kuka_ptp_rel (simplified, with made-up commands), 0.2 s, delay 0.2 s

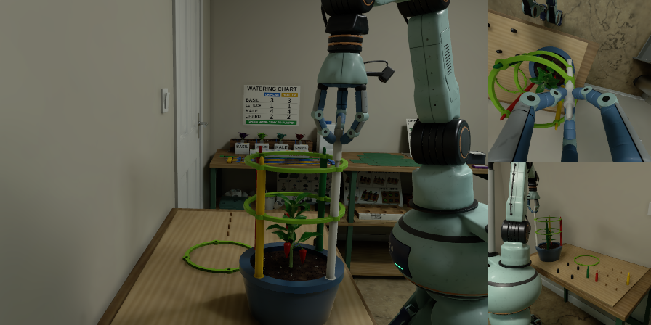R joints -48 5 95 -6 74 -26, 301 313 1164, 1 0 -100, 25 97 0, 10, tips 0 -13 146, 11 6 146, -11 7 146. Torso joints 272. Base. Camera 458 1079 1257, 2 -98 -19, -100 -3 2

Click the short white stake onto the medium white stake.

PTP_REL {A1 0.17, A2 0.61, A3 1.33, A4 -0.06, A5 -1.89, A6 0.06}
GRIP(6.9)
